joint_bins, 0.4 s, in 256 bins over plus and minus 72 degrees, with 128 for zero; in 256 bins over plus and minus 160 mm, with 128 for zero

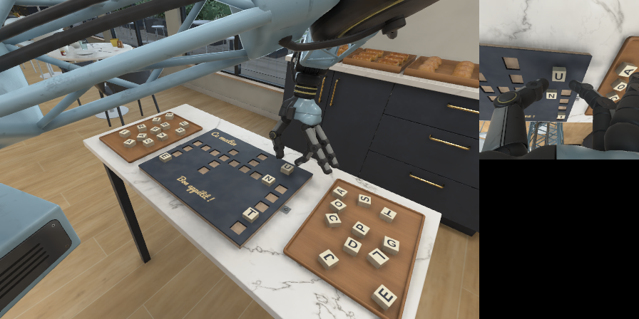R joints 63 70 63 87 119 -79 -60, 668 -337 75, -24 4 -97, -30 -95 4, 37, tips 0 -32 176, 30 124 157, 0 29 178, -30 124 158. Torso joints 547. Camera 58 -404 485, 76 29 -58, 36 -93 1

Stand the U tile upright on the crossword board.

138 123 129 147 116 152 142 64 128 128 128 128 128 128 128 128 128 128 128 128 128
